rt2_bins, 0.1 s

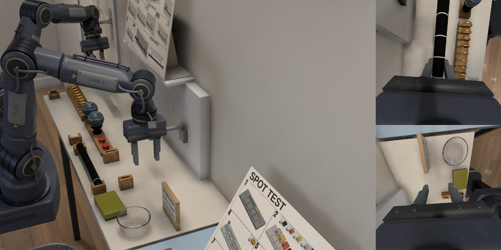R 392 -406 181, -1 0 -100, -100 -1 1, 50. L 457 417 143, 1 -42 -91, -100 -1 0, 27. Base. Camera 32 -1609 954, 33 82 -47, 92 -38 -2

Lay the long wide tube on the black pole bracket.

0 128 128 128 128 128 128 138 127 115 128 128 128 127 255 128 128 128
